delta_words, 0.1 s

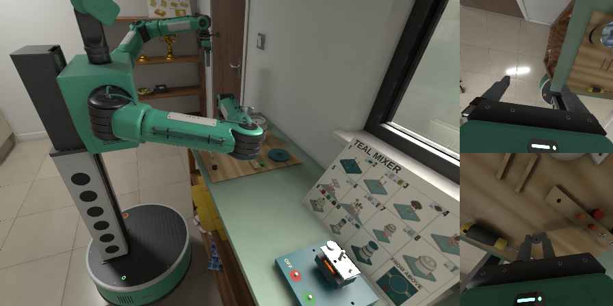R -5 590 947, 0 100 0, 91 0 -41, 22. L -138 334 1443, 0 100 0, 35 0 -94, 110. Base. Camera 647, 1 57 82, 100 -3 0

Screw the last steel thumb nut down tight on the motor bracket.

R right 10 up 7 near 18 ccw 3 close 3 L right 0 tipaway 0 B500500500
